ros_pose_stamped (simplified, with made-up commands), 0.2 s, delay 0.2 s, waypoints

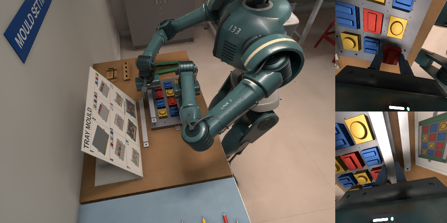R 446 -50 60, 1 -1 -100, 100 1 1, 22. L 283 44 72, -1 0 -100, -100 0 1, 42. Base. Camera 426 718 832, -5 -65 -76, -99 15 -6
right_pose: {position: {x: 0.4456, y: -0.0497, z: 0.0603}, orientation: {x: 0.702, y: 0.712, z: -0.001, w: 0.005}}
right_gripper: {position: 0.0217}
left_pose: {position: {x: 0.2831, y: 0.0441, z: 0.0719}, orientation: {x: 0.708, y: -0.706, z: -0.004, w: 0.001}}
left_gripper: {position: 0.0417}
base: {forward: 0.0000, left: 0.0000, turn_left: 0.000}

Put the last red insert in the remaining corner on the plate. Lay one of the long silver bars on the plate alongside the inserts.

right_pose: {position: {x: 0.4460, y: -0.0498, z: 0.0582}, orientation: {x: 0.702, y: 0.712, z: 0.000, w: 0.005}}
right_gripper: {position: 0.0004}
left_pose: {position: {x: 0.2833, y: 0.0426, z: 0.0589}, orientation: {x: 0.708, y: -0.707, z: -0.003, w: 0.002}}
left_gripper: {position: 0.0318}
base: {forward: 0.0004, left: -0.0003, turn_left: 0.001}
